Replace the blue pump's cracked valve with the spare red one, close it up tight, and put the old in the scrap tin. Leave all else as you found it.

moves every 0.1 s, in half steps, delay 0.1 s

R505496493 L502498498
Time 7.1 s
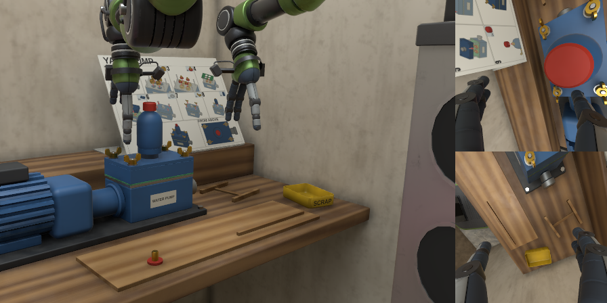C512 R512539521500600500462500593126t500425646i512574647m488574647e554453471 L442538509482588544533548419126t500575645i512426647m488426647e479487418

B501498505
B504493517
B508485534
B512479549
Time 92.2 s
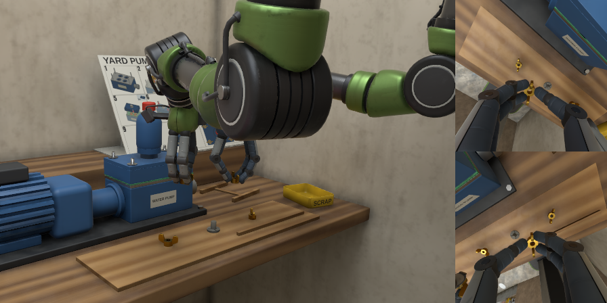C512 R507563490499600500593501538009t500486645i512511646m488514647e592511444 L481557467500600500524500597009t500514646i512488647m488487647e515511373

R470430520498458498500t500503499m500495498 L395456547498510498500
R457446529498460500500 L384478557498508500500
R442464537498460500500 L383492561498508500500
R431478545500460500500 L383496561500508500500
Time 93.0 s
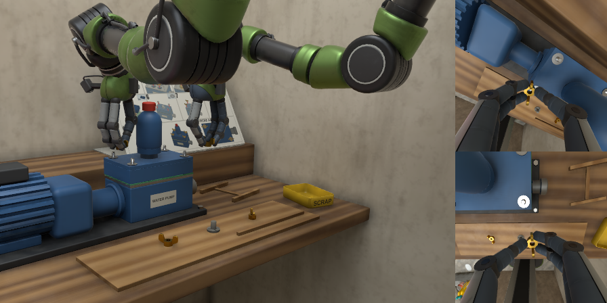C512 R489548502500600499563500577009t500486645i512511646m488513647e568502463 L444548486501600499534500594009t500514646i512488647m488487647e490497401

R448510535500474500500 L487512572500490502500
R470518520 L502520546
R491516507502494502500 L506518519502496502500
hold
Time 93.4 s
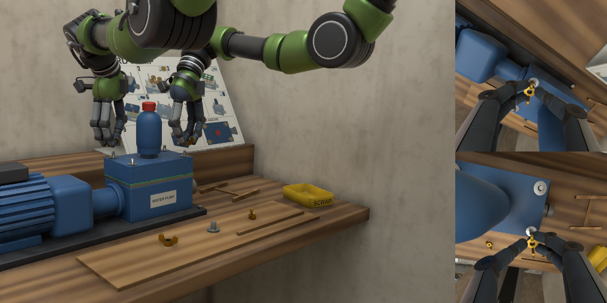C512 R478550510501600499549501587009t500486645i512511646m488513647e555493472 L438550500501600499530501595009t500514646i512488647m488487647e483487413

hold
R500498498
hold
hold
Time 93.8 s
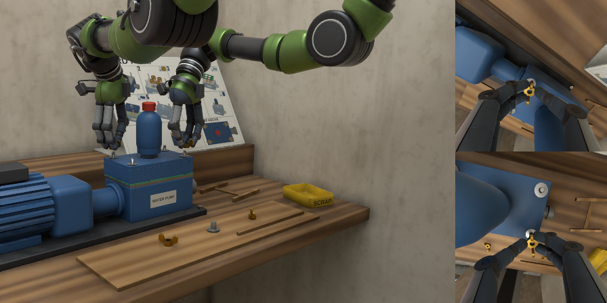C512 R478551510500600500548500588009t500486645i512511646m488513647e555492472 L439551500501600500529500596009t500514646i512488647m488487647e483487413

hold
R502500498 L502500498
R500504498 L502502498
R500506498500502500500 L502504498500502500500
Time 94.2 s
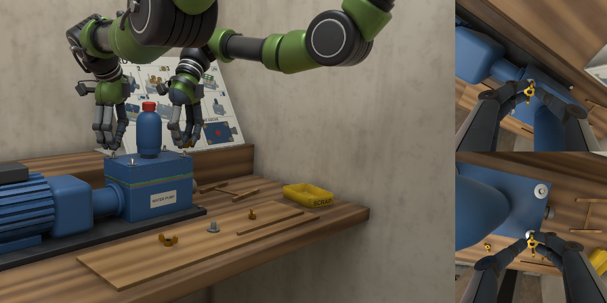C512 R478551510500600500548500587009t500486645i512511646m488513647e555492472 L439551501501600500529500596009t500514646i512488647m488487647e483487413

R500506498500504500500 L502506500500504500500
R502508498500508500500 L502508500500506500500
R502510498500510500500 L502508500500510500500
R502508498500514500500 L502508498500512500500
